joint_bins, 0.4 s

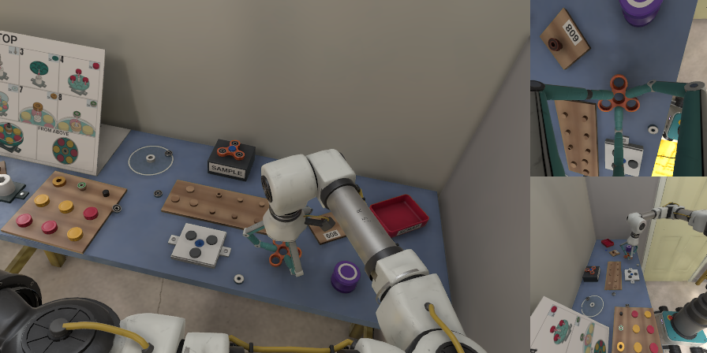R joints 83 78 -80 115 -103 80 61, 490 -353 814, 20 -4 -98, -90 39 -20, 24, tips 0 -16 166, 17 10 167, -17 10 168. Torso joints 262. Base. Camera -39 -403 1573, 70 15 -70, 28 -96 8

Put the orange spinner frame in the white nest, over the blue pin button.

131 95 132 158 107 150 224 14 128 128 128 127 127 127 128 128 127 128 128 128 128
